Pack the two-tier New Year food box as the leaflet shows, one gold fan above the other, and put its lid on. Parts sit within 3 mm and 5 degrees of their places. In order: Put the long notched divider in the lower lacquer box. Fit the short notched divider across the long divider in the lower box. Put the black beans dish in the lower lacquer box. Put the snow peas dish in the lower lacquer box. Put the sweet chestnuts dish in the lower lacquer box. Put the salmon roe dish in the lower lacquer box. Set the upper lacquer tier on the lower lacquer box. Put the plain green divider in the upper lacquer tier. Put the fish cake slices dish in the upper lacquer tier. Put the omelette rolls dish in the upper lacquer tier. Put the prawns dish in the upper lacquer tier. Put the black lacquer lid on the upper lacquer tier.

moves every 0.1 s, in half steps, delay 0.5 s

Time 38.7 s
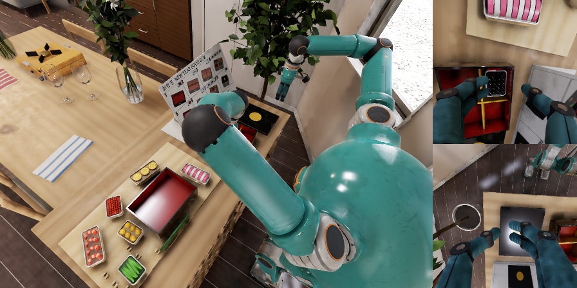C552 R578657442499600499456499410013t500484645i512515647m488515647e653601441 L504668378481598511413479544056t500537645i512464647m488464647e492575306

L436504393495504495500t500503500i500497500m500497500e487546373
L434504393497504493500t500502500i500498500e504540378
L436504393495504493500t500502500i500497500m500497500
L436502393495504495500i500498500
L436504393495504495500t500503500i500497500m500497500
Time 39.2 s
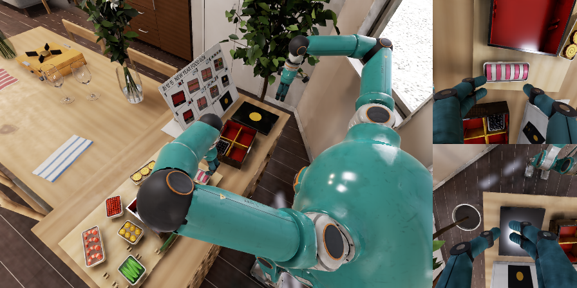C552 R578657441499600499456499410013t500484645i512515647m488515647e653601441 L486668348487599509414484549063t500541645i512461646m488461647e481584270

L436504393497506495500t500502500i500498500m500498500
L436504393497506495500t500503500i500497500m500498500
L436504393495504495500i500498500m500498500
L435504395495504497500t500503500i500498500m500497500
L435508395495504497500t500502500m500498500
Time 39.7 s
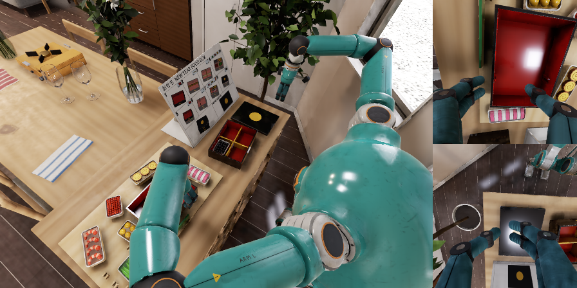C552 R578657441499600499456499410013t500484645i512515647m488515647e653601441 L469669318493600506415491553069t500543645i512457646m488457647e486595239

L437514397497504495500t500502500i500497500m500497500
L451526419496504497500t500502500
L466534444496504499500
L483524474
hold
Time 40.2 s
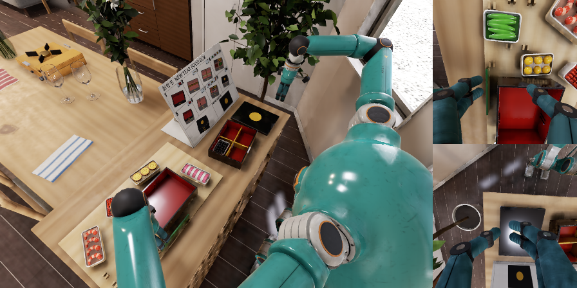C552 R578657441499600499456499410013t500484645i512515647m488515647e653601441 L451670288498600503418497557076t500547645i512454647m488454647e495603223

hold
L500500502500500500500
hold
hold
hold
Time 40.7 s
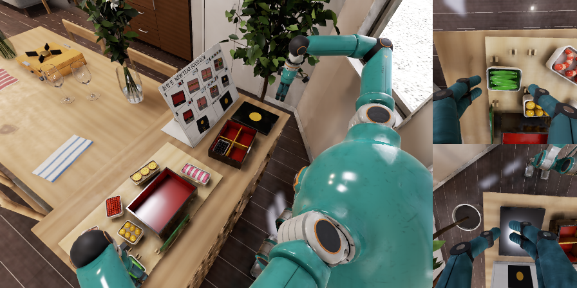C552 R578657441500600499455499410013t500484645i512515647m488515647e653601441 L442676271501600501419500559080t500549645i512452647m488452647e496604221

L500508498498500500500
L503518496498498502500
L503530496
L501534496
L500522500
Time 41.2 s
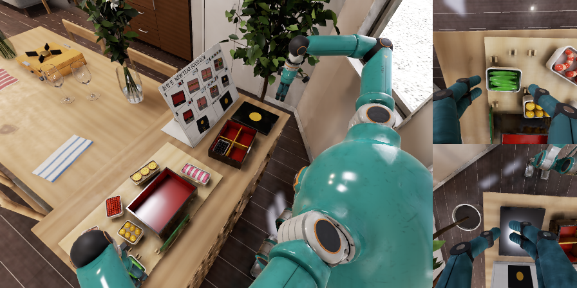C552 R578657441500600499456499410013t500484645i512515647m488515647e653601441 L442676271501600501419500559080t500549645i512452647m488452647e496604221

L500508500
hold
Lt500495500i500504500m500504500
Lt500494500i500511500m500511500
Li500505500m500510500
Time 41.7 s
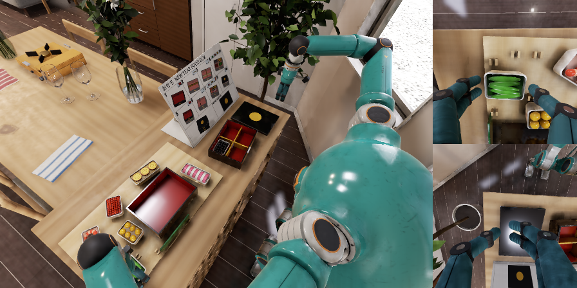C552 R578657441500600499456499410013t500484645i512515647m488515647e653601441 L442683271500600500419500558080t500549645i512452647m488452647e495604222

Li500505500m500505500
Lt500499500i500501500m500500499
Lt500496500i500504500m500502500
Lt500492500i500506500m500505500
Lm500506500
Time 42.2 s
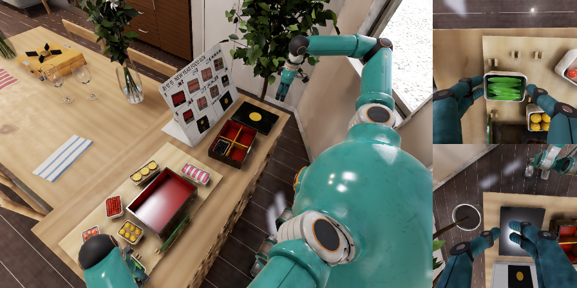C552 R578657441500600499456499410013t500484645i512515647m488515647e653601441 L442683271500600500419500558069t500545645i512458647m488459647e495604222

Lt500491499i500508499m500508499
Lt500491499m500508499
Li500508499
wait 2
L500488500
L500472502
L503450505
L508432512500502500500
L529428538500514500500
L550440567500524500500
L566462589498528500500
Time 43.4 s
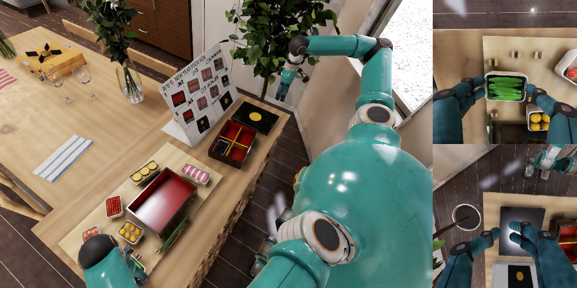C552 R578657441500600499456499410013t500484645i512515647m488515647e653601441 L442681271500600500419500558067t500544645i512460647m488460647e496604222

L574482599498530500500
L577496601500532498500
L577500603500532498500e466472558
L577500603500532500500e465462571
L577498603502532500500
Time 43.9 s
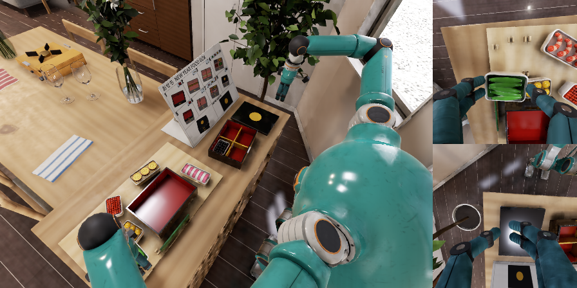C552 R578657441500600499456499410013t500484645i512515647m488515647e653601441 L450665282500600500426500568067t500544645i512460646m488460647e495602223

L577500603500532498500
L577500603500532498500
L577500603502534498500
L577500603502534498500e486470618
L577500603500532500500e495472624
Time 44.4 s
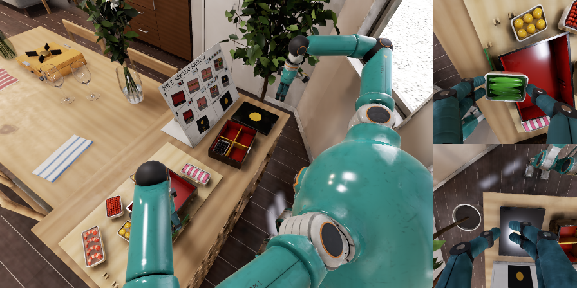C552 R578657441500600499456499410013t500484645i512515647m488515647e653601441 L471664310499600499450500587067t500544645i512460646m488460647e485594240

L575500605500532500500e503480625
L577500605502532498500e512488623
L575498605502532498500e523492621
L575500603500532500500e531500620
L577500603502532500500e538508616
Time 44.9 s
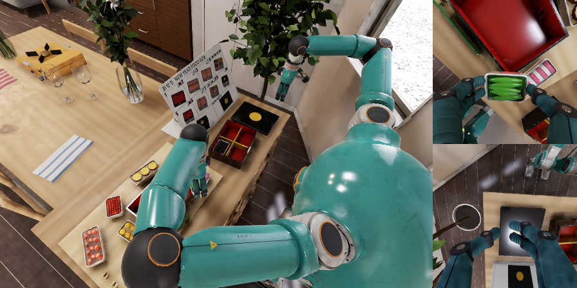C552 R578657441500600499456499410013t500484645i512515647m488515647e653601441 L492664339500600499480501598067t500544645i512460646m488460647e480585272

L579500604502532498500e547510611
L577502603502530498500e556514607
L575506603502530500500
L572512598502528500500
L554524574502524500500
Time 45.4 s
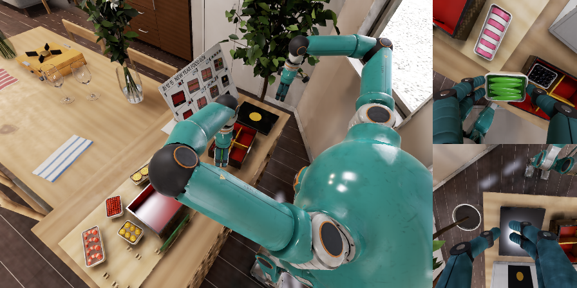C552 R578657441500600499456499410013t500484645i512515647m488515647e653601441 L513664368499600499510501599067t500544645i512460646m488460647e486584306

L533532548502518500500
L512522521502510498500
hold
L498500500
L500500500
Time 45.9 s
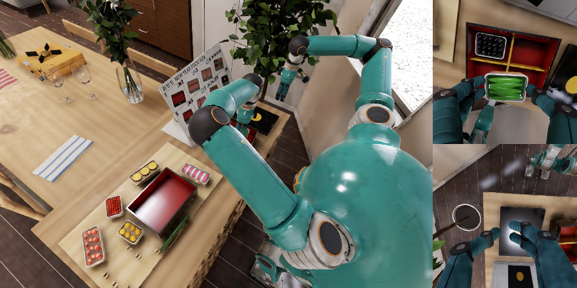C552 R578657441500600499456499410013t500484645i512515647m488515647e653601441 L534667396499600499538501593067t500544645i512460646m488460647e502591333

hold
hold
hold
L500516500500500502500
L502532498498498502500
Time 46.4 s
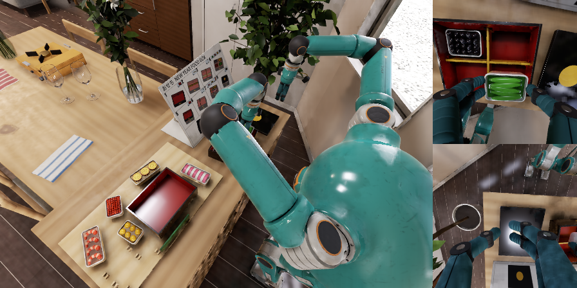C552 R578657441500600499456499410013t500484645i512515647m488515647e653601441 L537671400500600500543500590067t500544645i512460646m488460647e503594335

L502536498
L500528500
L500528500
L500526500t500493500i500506500m500505500
L500516500t500498500i500502500m500502500
Lt500501500i500499500m500499500
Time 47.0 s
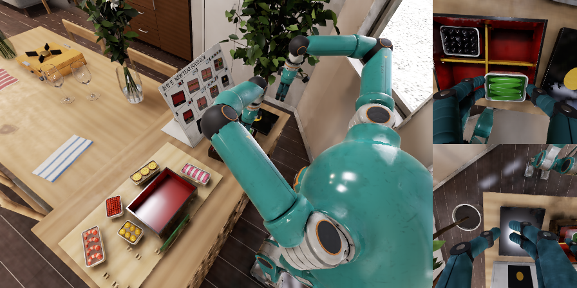C552 R578657441500600499456499410013t500484645i512515647m488515647e653601441 L537676400499600499543501590067t500544645i512460646m488460647e504597337

Lt500502500i500498500m500498500
Lt500503500i500497500m500497500
Li500498500m500498500
L500500500502500498500
L500490500513500495500t500503500
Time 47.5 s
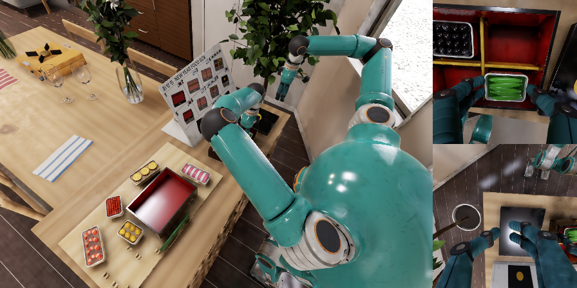C552 R578657441500600499456499410013t500484645i512515647m488515647e653601441 L537681400499600499543501590069t500545646i512459647m488459647e504600338

L500482500522500490500e465478460
L500484498518500491500t500504500e477482473
Lt500502500i500498500m500499500
L500500500t500499500
Lt500498500i500499500
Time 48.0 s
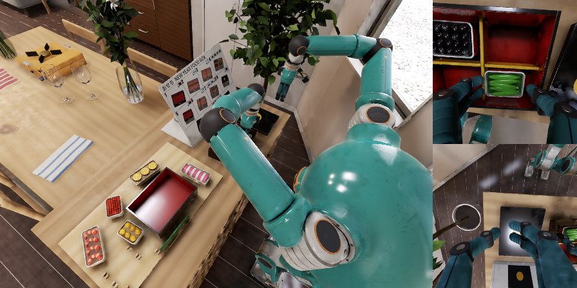C552 R578657441500600499456499410013t500484645i512515647m488515647e653601441 L537681400501600503543497590072t500546646i512456647m488456647e501599336

Lt500498500m500499500
hold
hold
L501500506502502498500
L504500513505502497500
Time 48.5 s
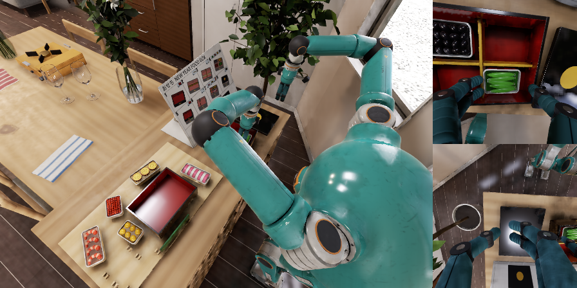C552 R578657441500600499456499410013t500484645i512515647m488515647e653601441 L537678400505599511542488590075t500547646i512455647m488456647e498596332

L504500511507500495500
L505502507509500496500
L506502509
L508502512
L506502509
hold
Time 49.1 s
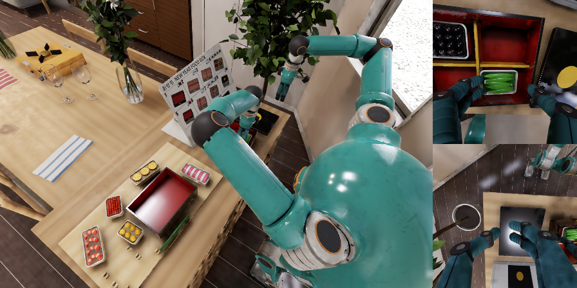C552 R578657441500600499456499410013t500484645i512515647m488515647e653601441 L538678402507599514543484589074t500547646i512455647m488455647e498597332

hold
Lm500501500
hold
Li500502500
hold
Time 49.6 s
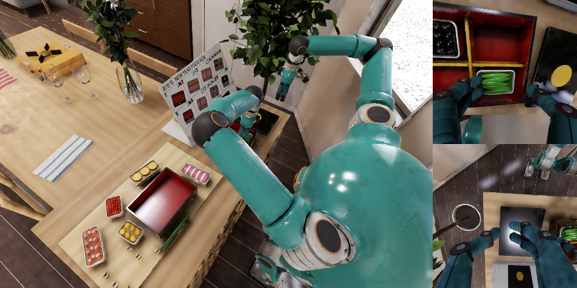C552 R578657441500600499456499410013t500484645i512515647m488515647e653601441 L539678404507598516543482589075t500547646i512454646m488454647e498598333

hold
L500492500
L498484498
L497496495
L497514493i500499500
L500514502i500499500
L504504509
L505500507
hold
L500500502
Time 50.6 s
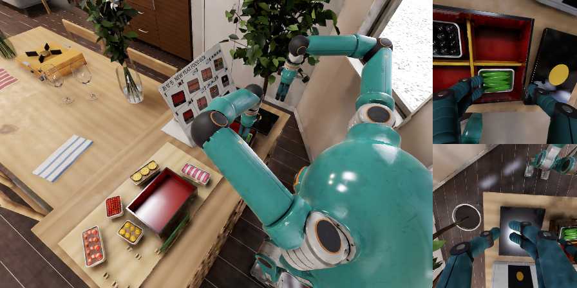C552 R578657441500600499456499410013t500484645i512515647m488515647e653601441 L538678403508598517543482589074t500547646i512456646m488455647e498598332

hold
hold
hold
Li500501500
hold
hold
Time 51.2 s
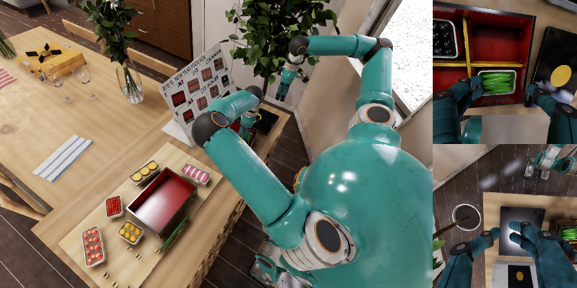C552 R578657441500600499456499410013t500484645i512515647m488515647e653601441 L539679404508598516543482589075t500547646i512455646m488455647e499598333

L500490498i500501501
L497478495
L488468487500494500500
L477464475498484500500
L451470449498476502500i500500499
L427480426496470501500i500499499m500499500e458462426
L414488411496466501500e451470410
L410494408496466501500i500499500e452480405
L409498406494464501500e457486401
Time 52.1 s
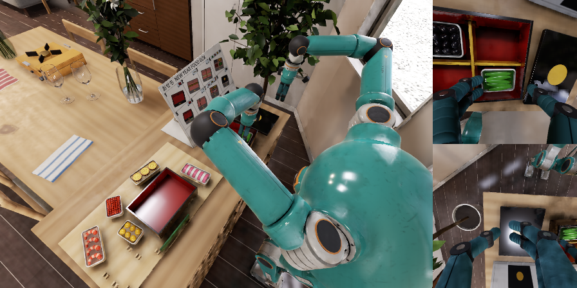C552 R578657441500600499456499410013t500484645i512515647m488515647e653601441 L537673402507598517540482590074t500547646i512455647m488455647e496594329

L408496408494462499500t500501500i500499500e465490401
L408496408494462499500
L410498408494462499500
L410498408494462501500
L408498408492462500500i500499500m500499500e493502405
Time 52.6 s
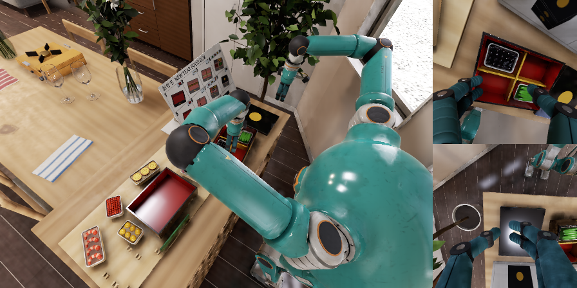C552 R578657441499600499456499410013t500484645i512515647m488515647e653601441 L516669380501599515511485598075t500547646i512455646m488454647e484587304

L410496408494462499500
L410496408494462499500
L408498408494460499500m500499500
L406498408495460497500
L408498408495462497500e514514431
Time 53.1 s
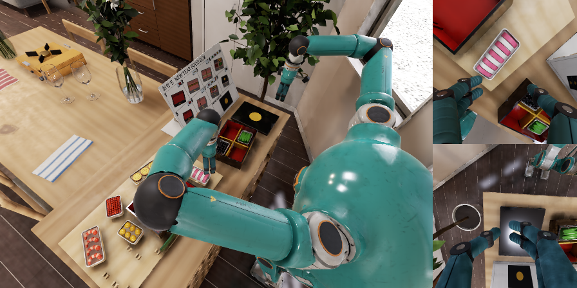C552 R578657441499600499456499410013t500484645i512515647m488515647e653601441 L491668355498599510475489596076t500547646i512454646m488454647e479587276

L408496410494462499500t500501500i500499500m500499500e516510440
L408496410496464499500e515514448
L408500410496466497500
L413510415496466497500
L422522423496466497500t500501500i500499500m500499500
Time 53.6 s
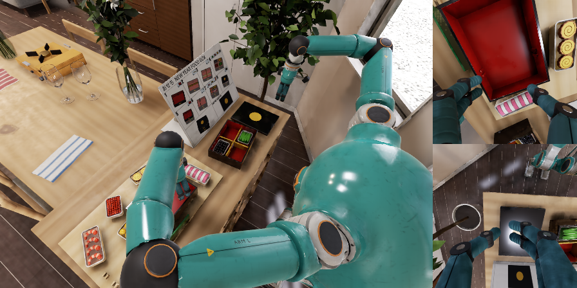C552 R578657441499600499456499410013t500484645i512515647m488515647e653601441 L466668328498600505441495581077t500547646i512454646m488453647e481592252

L444536444496474497500
L468546467498484500500
L486532487
hold
hold
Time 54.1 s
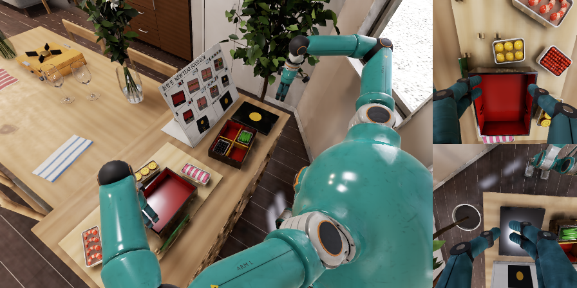C552 R578657441499600499456499410013t500484645i512515647m488515647e653601441 L441668304500600502417499556078t500548646i512453646m488453647e483597242

hold
hold
hold
hold
L502512502
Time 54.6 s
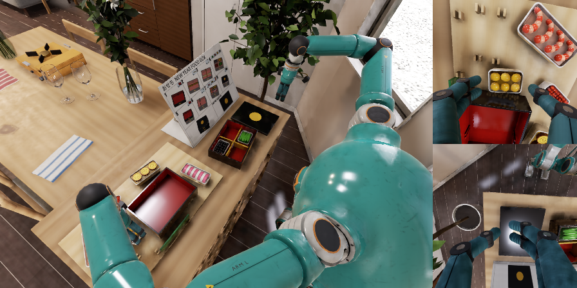C552 R578657441500600499456499410013t500484645i512515647m488515647e653601441 L435676297501600500412500548079t500549646i512452646m488452647e483599242

L501524504
L500532502
L500534500
L500522500
L500508500
hold
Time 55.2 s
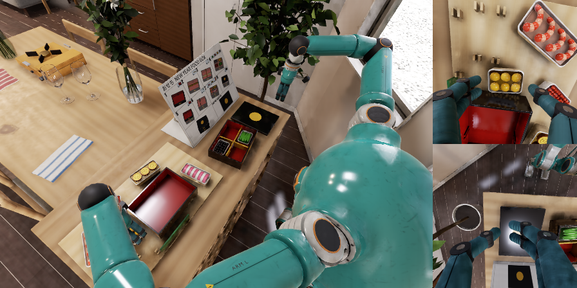C552 R578657441500600499456499410013t500484645i512515647m488515647e653601441 L435678298500600500412500548079t500549646i512452646m488452647e482599243

Lt500496500i500504500m500504500
Lt500490500i500505500m500510500
Li500505500m500505500
Lt500503500i500505500m500505500
Li500501500m500501500
Lt500497499i500502500m500503500
